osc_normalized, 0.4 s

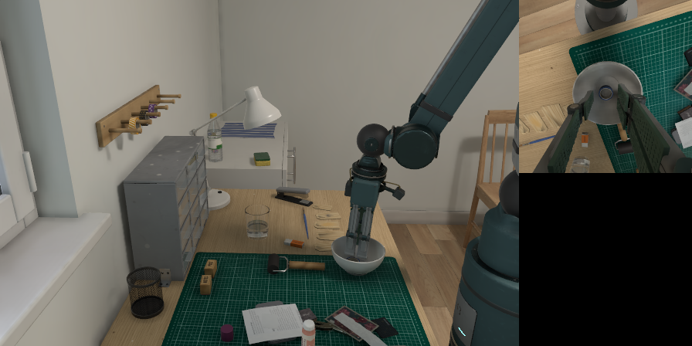R 402 -114 835, 6 -2 -100, 28 96 0, 53. Camera 598 989 1474, 7 -93 -36, -100 -7 -1

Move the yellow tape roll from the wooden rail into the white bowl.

[0.219, 0.017, 0.451, -0.014, -0.080, 0.062, 0.35]
